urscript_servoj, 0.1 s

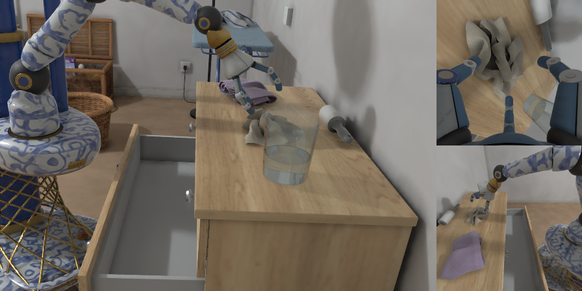R joints -44 31 -15 78 14 35 41, 619 379 411, 51 34 -79, 85 -35 39, 106, tips 0 -61 147, 53 31 146, -53 30 147. Torso joints 323. Camera 1305 -569 781, -60 69 -41, 73 68 7
servoj([-0.7699, 0.5396, -0.2629, 1.3540, 0.2399, 0.6072, 0.7211])
rq_move(64)
set_thumb([0.000, -0.061, 0.147])
set_index([0.053, 0.031, 0.146])
set_middle([-0.053, 0.030, 0.147])
set_torso([0.323])

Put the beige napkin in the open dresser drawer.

servoj([-0.7644, 0.5885, -0.2537, 1.3832, 0.2803, 0.5255, 0.6895])
rq_move(82)
set_thumb([0.000, -0.054, 0.147])
set_index([0.048, 0.028, 0.146])
set_middle([-0.049, 0.028, 0.147])
